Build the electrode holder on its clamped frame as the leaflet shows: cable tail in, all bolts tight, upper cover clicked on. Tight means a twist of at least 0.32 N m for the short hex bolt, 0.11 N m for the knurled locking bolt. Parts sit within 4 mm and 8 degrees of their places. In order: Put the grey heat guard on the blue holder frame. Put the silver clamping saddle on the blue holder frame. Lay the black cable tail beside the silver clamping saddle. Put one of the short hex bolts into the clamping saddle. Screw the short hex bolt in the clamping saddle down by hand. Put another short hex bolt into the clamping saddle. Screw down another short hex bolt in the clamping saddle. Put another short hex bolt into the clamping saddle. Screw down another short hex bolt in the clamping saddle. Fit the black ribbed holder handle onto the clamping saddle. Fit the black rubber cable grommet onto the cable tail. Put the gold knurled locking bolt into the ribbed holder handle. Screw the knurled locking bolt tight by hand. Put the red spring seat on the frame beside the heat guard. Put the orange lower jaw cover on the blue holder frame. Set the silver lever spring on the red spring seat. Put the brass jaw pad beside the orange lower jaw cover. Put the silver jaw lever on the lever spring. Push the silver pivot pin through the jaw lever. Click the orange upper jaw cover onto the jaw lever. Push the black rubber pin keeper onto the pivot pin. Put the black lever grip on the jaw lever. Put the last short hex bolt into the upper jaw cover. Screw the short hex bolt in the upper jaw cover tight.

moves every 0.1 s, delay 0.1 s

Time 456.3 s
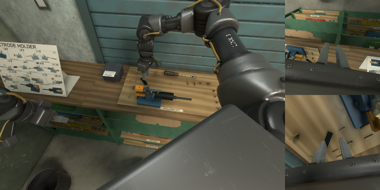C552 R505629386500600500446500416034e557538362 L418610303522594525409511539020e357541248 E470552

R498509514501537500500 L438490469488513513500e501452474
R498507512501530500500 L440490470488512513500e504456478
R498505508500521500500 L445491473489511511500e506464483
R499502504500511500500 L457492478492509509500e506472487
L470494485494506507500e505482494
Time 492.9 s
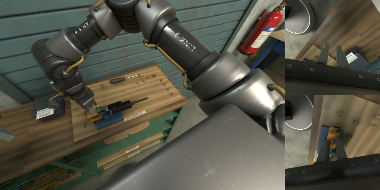C552 R440620319500600500415500552018e493522335 L383605286500600500420501560020e358516233 E470552

R500499500500436500500
R501500500500437500500e498486490
R500500500500436500500e499491494
R500500500500438500500
R500500500500437500500e501500501
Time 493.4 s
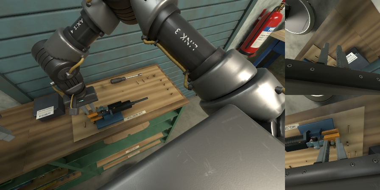C552 R440620319500600500414500448018e492515330 L383605286500600500420500560020e358516233 E470552

R500500500500436500500e501500501
R500500500499437500500e502501502
R500499500500437500500e501500501
R501499500500437500500
R501500499500437500500e500500501
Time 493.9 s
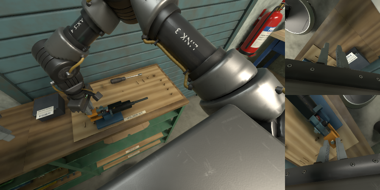C552 R440620319500600500506500400018e492515330 L383605286500600500420500560020e358516233 E470552

R500500500500436500500e500500500
R500501500500437500500e501502502
R500500501500437500500e501502502
R500500500500436500500e501500501
R500499500500449500482e500500500
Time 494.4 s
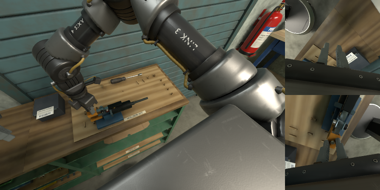C552 R440620319500600500591500459018e492515330 L383605286500600500420500560020e358517233 E470552

R500499500500472500500
R500500499500492500500
R500500500
R501500500500513500500
R500500500500537500500
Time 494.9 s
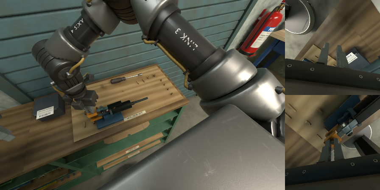C552 R440620319500600500600500493009e492515330 L383605286500600500420500560020e358516233 E470552

R500500500500556500500
R500500500500562500500
R501500500500564500500
R501500500500565500500
R500500500500564500500
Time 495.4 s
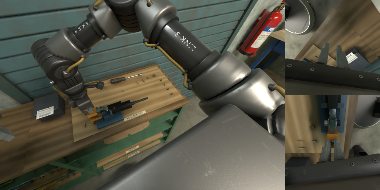C552 R440620319500600500541500409009e494523335 L383605286500600500420500560020e358516233 E470552

R500500500500563500500
R500500499500564500500e502511506
R500500500500565500500
R500500500500564500500e500505502
R500500500500564500500e500503501
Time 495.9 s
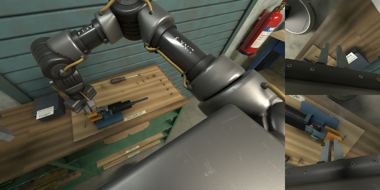C552 R440620319500600500437500422009e494529338 L383605286500600500420500560020e358516233 E470552

R501500500500564500500e500500500
R501500499500564500500e501501501
R501500499500564500500e500498499
R500501500500564500500e500500500
R500501500500564500500e499499499
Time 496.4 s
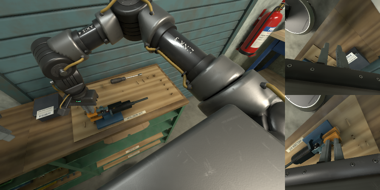C552 R440620319500600500400500510009e494528338 L383605286500600500420500560020e358516233 E470552

R500500500500565500500e500502501
R500500500500564500500e499503500
R500501500499564500500e501501501
R500501500499563500500e500500500
R501500500500564500500e500500500
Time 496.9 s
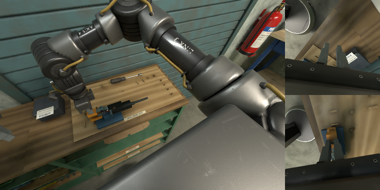C552 R440620319500600500464500593009e494529338 L383605286500600500420500560020e358517233 E470552

R501501500500563500500
R500501500500564500500e500504501
R500500500499552500500e499499499
R500500499500528500500
R500500499500509500500
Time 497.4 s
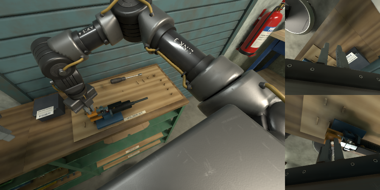C552 R440620319500600500558500582009e494530339 L383605286500600500420500560020e358517233 E470552

hold
hold
R500500500500499500510
R500500500500499500509
hold
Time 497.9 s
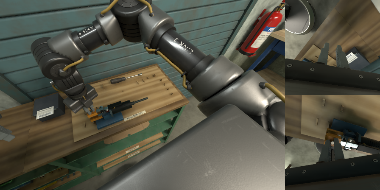C552 R440620319500600500560500580017e494529339 L383605286500600500420500560020e358517233 E470552

hold
R500500500500496500500
R500500500500476500500
R500500500500454500500
R501500500500440500500e499486494
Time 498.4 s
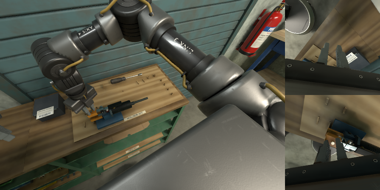C552 R440620319500600500532500595018e494528338 L383605286500600500420500560020e358517233 E470552

R501500500500438500500
R500499500500437500500
R500500500500436500500e498484491
R500500500500437500500
R500500500500437500500
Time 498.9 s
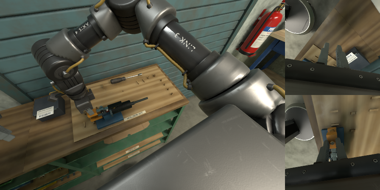C552 R440620319500600500440500580018e493522335 L383605286500600500420500560020e358516233 E470552

R500499500500436500500e498485490
R500499500500437500500
R501500500500437500500e498491493
R501500500500436500500
R500500500500436501500e501499500
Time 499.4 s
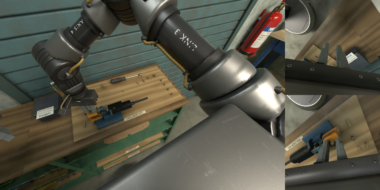C552 R440620319500600500401500484018e492516330 L383605286500600500420500560020e358516234 E470552

R500499500500436501500e501503503
R501500500500438500500
R500499501500437500500e500501501
R500500500500437500500
R500500499500437500500e501502502
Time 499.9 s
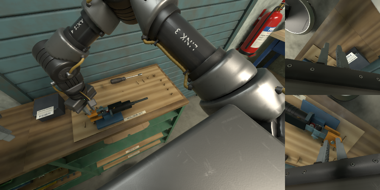C552 R440620319500600500469500405018e492515330 L383605286500600500420500560020e358516233 E470552

R500500500500437500500e500501501
R500500500500436500500e500501501
R500500501500436500500e500500500
R501500500500437500500e500499499
R500500499500437500500e501501501
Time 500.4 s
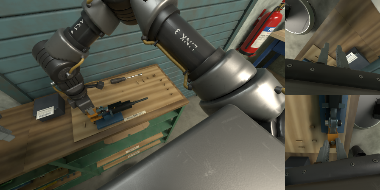C552 R440620319500600500578500437018e492515330 L383605286500600500420500560020e358517233 E470552

R500499500500441500482
R500500500500461500500
R501500500500483500500
hold
hold
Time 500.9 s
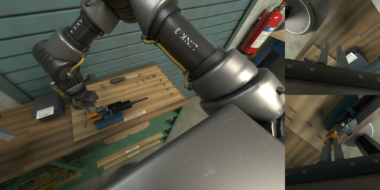C552 R440620319500600500599500488009e492514329 L383605286500600500420500560020e358516233 E470552

R500500500500500500500
R500500500500504500500
R500500500500524500500
R500500500500547500500
R500500500500559500500
R500500500500562500500
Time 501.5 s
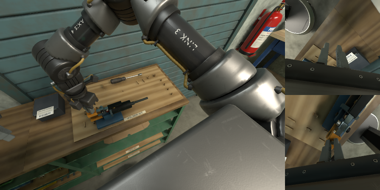C552 R440620319500600500591500459009e492516331 L383605286500600500420500560020e358516233 E470552

R500500500500563500500
R500500500500563500500
R501500500500563500500
R501500500500562500500
R500500500500563500500e501512506
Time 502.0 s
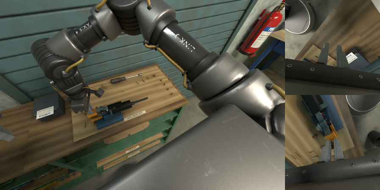C552 R440620319500600500506500400009e494524336 L383605286500600500420500560020e358516233 E470552

R500500500500563500500
R500500500500563500500e500508503
R500500499500563500500e500504501
R500500500500563500500e499500499
R500500499500563500500e500500500
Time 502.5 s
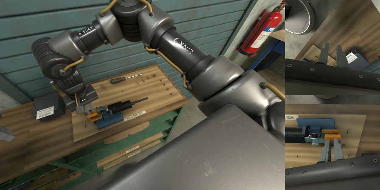C552 R440620319500600500415500447009e494529338 L383605286500600500420500560020e358517233 E470552

R501500500500562500500e500499500
R501500500500563500500e500500500
R501500500500563500500e499500499
R500500500500564500500e499500499
R500501500500563500500e499502500
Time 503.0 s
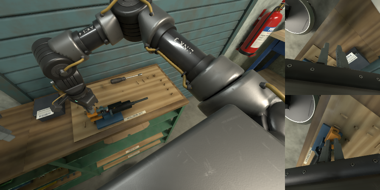C552 R440620319500600500420500560009e494529338 L383605286500600500420500560020e358516233 E470552

R500500500500564500500e500500500
R500500500500563500500e499503500
R500501500499563500500e499500499
R501500500499563500500
R501500499500558500500e500506502
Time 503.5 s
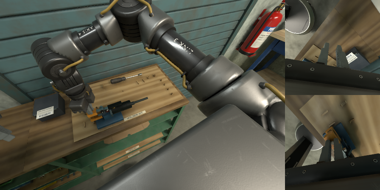C552 R440620319500600500506500600009e494529339 L383605286500600500420500560020e358516233 E470552

R500500500500539500500
R500500500500516500500
hold
hold
R500500500500500500510
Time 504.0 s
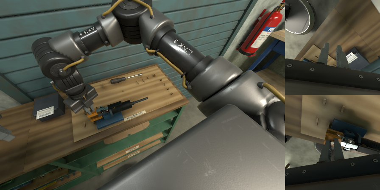C552 R440620319500600500558500582009e494531339 L383605286500600500420500560020e358516233 E470552

R500500500500500500509
hold
hold
R500500499500496500500
R500500499500476500500
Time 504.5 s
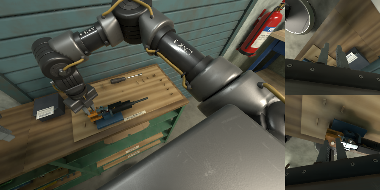C552 R440620319500600500558500582018e494531339 L383605286500600500420500560020e358516233 E470552

R500500500500453500500
R501500500500439500500e499485494
R501500500500437500500
R500499500500437500500
R500499500500437500500
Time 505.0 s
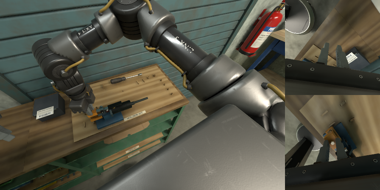C552 R440620319500600500487500599018e494526337 L383605286500600500420500560020e358516233 E470552

R500500500501437500500e497485491
R500500500500437500500
R500500500500437500500e497483489
R500499500500437500500
R501499500500437500500
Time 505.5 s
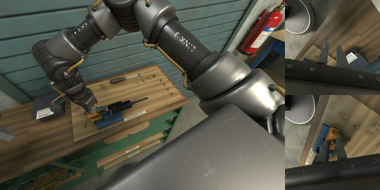C552 R440621319500600500406500535018e493520333 L383605286500600500420500560020e358516233 E470552

R500500500500437500500
R500500500500436501500e499494496
R500500500500436501500e501500501
R501500500500436500500e502502503
R500500501500436500500e500502501
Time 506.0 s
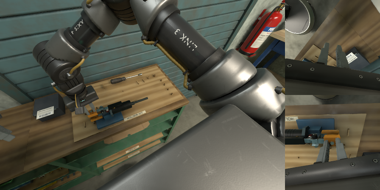C552 R440621319500600500426500433018e492515330 L383605286500600500420500560020e358517234 E470552

R500499500500437500500e500501501
R500500500500437500500
R500500500500436500500e500501500
R500499500500437500500e500502501
R500500499500437500500e501502502
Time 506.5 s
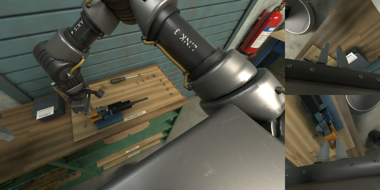C552 R440620319500600500536500407018e492516330 L383605286500600500420500560020e358516234 E470552

R500500500500437500500e500499500
R501500500500437500500e500498499
R500499500500441500482e501501501
R500500500500461500500
hold
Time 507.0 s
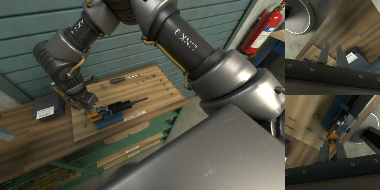C552 R440620319500600500597500477018e492516330 L383605286500600500420500560020e358517233 E470552

hold
R501500500500500500500
hold
hold
R500499500
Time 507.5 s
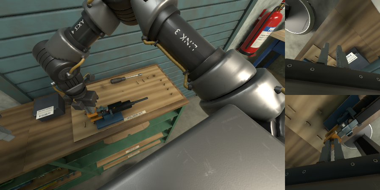C552 R440620319500600500600500491009e492516330 L383604286500600500420500560020e358516233 E470552

R500499500500504500500
R500499500500524500500
R500500500500547500500
R500500500500561500500
R501500500500563500500
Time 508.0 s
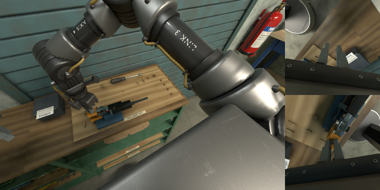C552 R440620319500600500587500451009e493518332 L383605286500600500420500560020e358516233 E470552

R501500500500563500500
R500500499500561500500
R500500499500547500500
R500500499500532500500
R500500500500523500500
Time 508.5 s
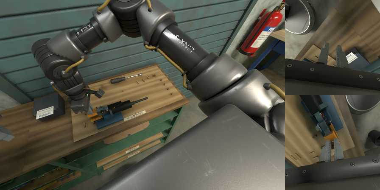C552 R440620319500600500507500400009e494526337 L383605286500600500420500560020e358516233 E470552

R500500500500521500500
R501500500500521500500
R500500500500524500500
R500500500500537500500
R500500500500552500500e500503501
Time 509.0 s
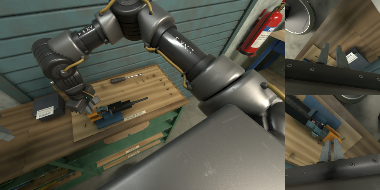C552 R440620319500600500471500404009e494528338 L383605286500600500420500560020e358516233 E470552

R501500500500561500500e500502501
R501500500500563500500e499498499
R501500499500563500500e499499499
R500500499500564500500e499497498
R500500500500564500500e499500499
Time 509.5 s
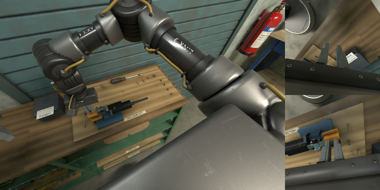C552 R440621319499600500403500478009e494529339 L383605286500600500420500560020e358516233 E470552

R500500500499563500500e500500500
R500500500499564500500e500502501
R501500500500563500500e500500500
R501500499500564500500e500501500
R501500499500562500500e500500500
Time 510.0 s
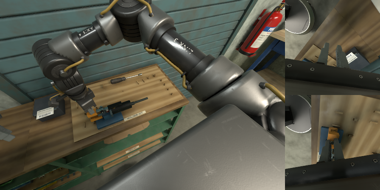C552 R440621319500600500435500576009e494529338 L383605286500600500420500560020e358516233 E470552

R500500499499548500500e500497499
R500500500500532500500
R500500500500523500500
R500500500500498500500
hold
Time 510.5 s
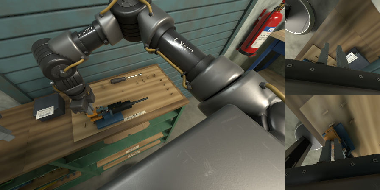C552 R440621319500600500495500600009e494529338 L383605286500600500420500560020e358516233 E470552

hold
hold
hold
R500500500500500500510
R500500500500500500509
hold
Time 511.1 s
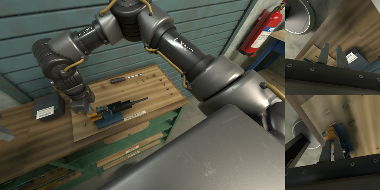C552 R440621319500600500484500599019e494529338 L383605286500600500420500560020e358516233 E470552

hold
R501500500500498500500
R500500500500481500500
R500500500500459500500e499489495
R500500500500444500500
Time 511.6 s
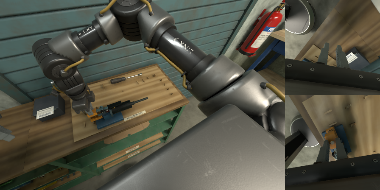C552 R440621319500600500469500595018e494528338 L383605286500600500420500560020e358516233 E470552

R500499500500440500500
R499499499500440500500
R499499499500439500500e497484490
R500500500500439500500
R501499500500439500500
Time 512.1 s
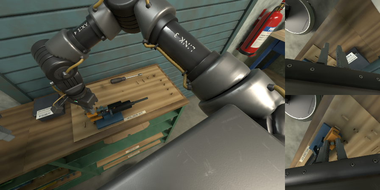C552 R440620319500600500403500522018e493522334 L383605286500600500420500560020e358516233 E470552

R501499500500438500500e498485490
R501500499500439500500
R500500500500439500500e499493495
R500500500500441500500e501501502
R500499500500452500500
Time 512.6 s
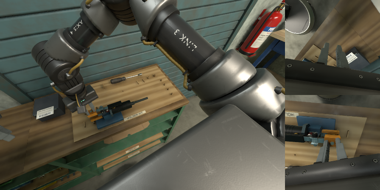C552 R440620319501600500432500426018e491515330 L383605286500600500420500560020e358516234 E470552

R500499500500466500500
R500500500500477500500
R500500500500480500500
R500500500499480500500e501502502
R501500500499479500500e503504505
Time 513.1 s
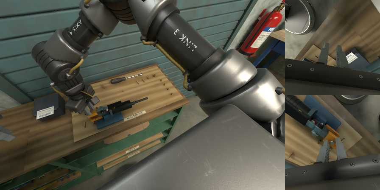C552 R440620319501600500479500402018e491515329 L383605286500600500420500560020e358517234 E470552

R501500500500468500500
R501499500500453501500e501500501
R500499500500442500500e501501502
R500500500500440500500e501503503
R500500500500440500500e500499499
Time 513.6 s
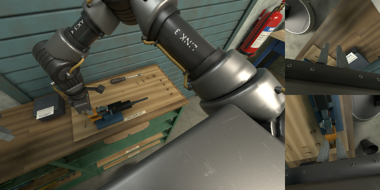C552 R440620319500600500558500419018e492516330 L383605286500600500420500560020e358517234 E470552

R500500500500441500482e500498499
R500499500500457500500
R500499500500480500500
hold
R500500500500501500500
